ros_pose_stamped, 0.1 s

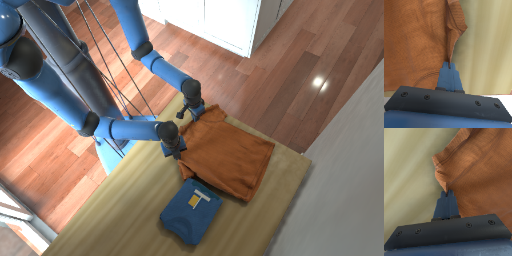R 437 -89 28, 5 0 -100, 66 75 4, 3. L 417 115 28, 5 -1 -100, -93 37 -5, 3. Base. Camera 756 -416 1135, -26 38 -89, 87 49 -5
right_pose: {position: {x: 0.4368, y: -0.0888, z: 0.0283}, orientation: {x: 0.350, y: 0.936, z: 0.010, w: 0.025}}
right_gripper: {position: 0.0027}
left_pose: {position: {x: 0.4175, y: 0.1152, z: 0.0283}, orientation: {x: -0.560, y: 0.828, z: -0.017, w: 0.020}}
left_gripper: {position: 0.0025}
base: {forward: 0.0000, left: 0.0000, turn_left: 0.000}

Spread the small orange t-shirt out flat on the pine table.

right_pose: {position: {x: 0.4277, y: -0.0886, z: 0.0390}, orientation: {x: 0.394, y: 0.917, z: 0.016, w: 0.054}}
right_gripper: {position: 0.0001}
left_pose: {position: {x: 0.4137, y: 0.1184, z: 0.0389}, orientation: {x: -0.559, y: 0.827, z: -0.036, w: 0.042}}
left_gripper: {position: 0.0000}
